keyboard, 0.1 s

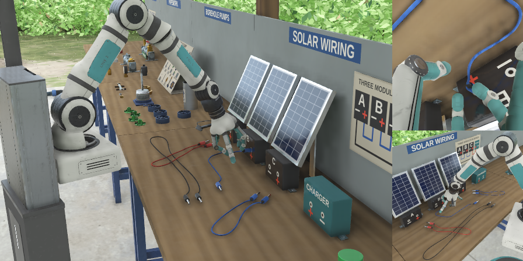R 123 660 1805, 39 92 9, 89 -40 21, 43, tips 0 -29 146, 113 -36 129, 18 25 147, -17 24 147, -110 -36 131. Base. Camera 719, -1 31 95, 100 3 0

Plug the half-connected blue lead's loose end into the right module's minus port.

> a13 r9 s7 e4 j4 z3
